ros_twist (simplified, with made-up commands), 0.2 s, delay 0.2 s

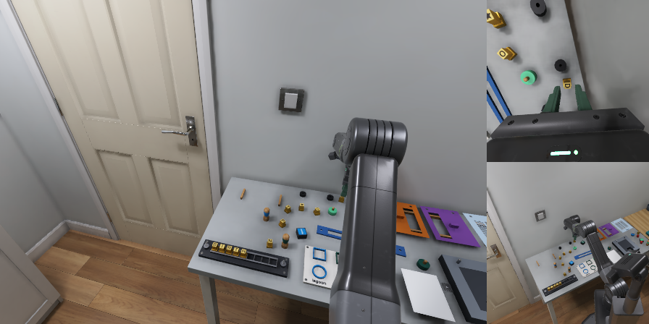R 704 291 859, 4 8 -100, 94 33 7, 28. Base. Camera -105 64 1507, 58 58 -57, 71 -71 0

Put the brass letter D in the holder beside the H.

twist: {linear: {x: 0.002, y: 0.002, z: -0.032}, angular: {x: -0.02, y: -0.02, z: 0.00}}
gripper: {position: 0.028}
cmd_vel: {linear: {x: 0.000, y: 0.000}, angular: {z: 0.00}}
